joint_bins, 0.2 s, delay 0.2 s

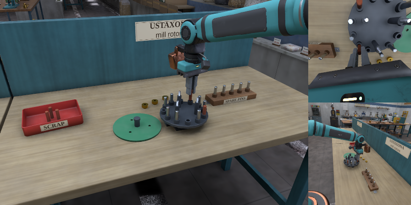R joints 19 0 106 0 73 0, 614 -191 898, 0 0 -100, 33 94 -1, 11. Base. Camera 225 545 1294, 53 -70 -48, -79 -61 0

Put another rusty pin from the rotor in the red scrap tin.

114 138 115 129 131 140 0 128 128 128
